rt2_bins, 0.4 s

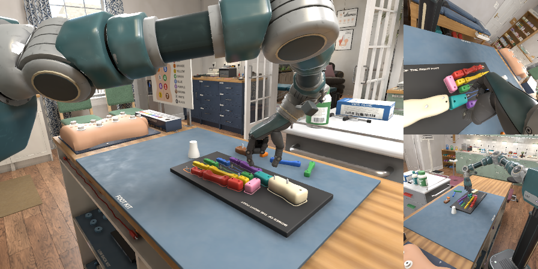R 288 -542 79, 1 0 -100, 17 98 0, 29, tips 15 16 124, 15 78 126, 6 43 74, -10 40 64, -21 39 59. Base. Camera -339 -373 362, 95 0 -30, -1 -100 -4

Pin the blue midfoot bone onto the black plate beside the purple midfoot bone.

0 172 123 128 129 128 35 177 128 128 128 128 128 128 128 128 128 128 128 130 128 128 128 128 128 128
